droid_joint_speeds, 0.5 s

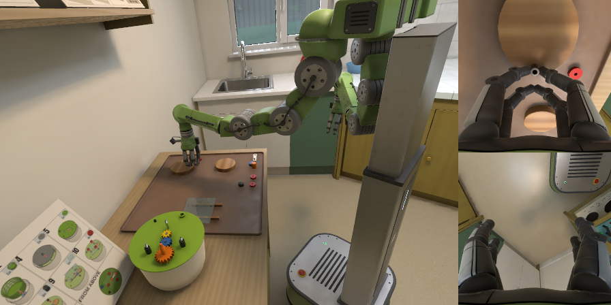R joints 48 -36 46 108 107 162 -31, 251 -385 35, 0 0 -100, 0 100 0, 126, tips 18 -74 147, 18 74 147, -18 74 147, -18 -74 147. L joints 15 32 31 37 137 123 -113, 622 344 43, 0 -1 -100, 58 -81 0, 9, tips 18 12 147, 18 -13 146, -18 -6 146, -18 6 146. Torso joints 736. Base. Camera -267 874 647, 66 -57 -49, -69 -71 -12

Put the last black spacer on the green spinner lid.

[0.00, 0.00, 0.00, 0.00, 0.00, 0.00, 0.00, 0.00, 0.000, 0.000, 0.000, 0.000, 0.000, 0.000, 0.000, 0.000, 0.000, 0.000, 0.000, 0.000, 0.09, -0.19, 0.32, 0.08, -0.22, 0.32, -0.09, 1.00, 0.000, 0.000, 0.000, 0.000, 0.000, 0.000, 0.000, 0.000, 0.000, 0.000, 0.000, 0.000, 0.000, 0.000, 0.000, 0.000]
